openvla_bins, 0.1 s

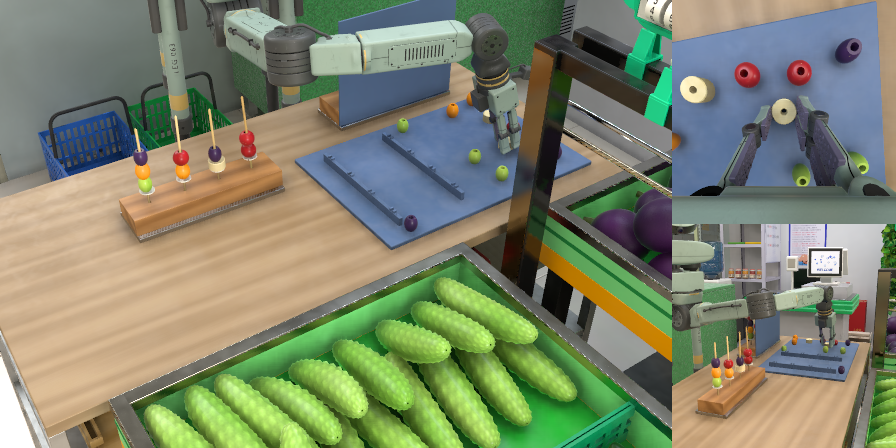R 346 -178 1696, 28 69 67, 37 56 -74, 30. Base. Camera 934, -1 -79 -61

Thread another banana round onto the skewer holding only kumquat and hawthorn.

128 124 125 128 128 128 54 128 128 128
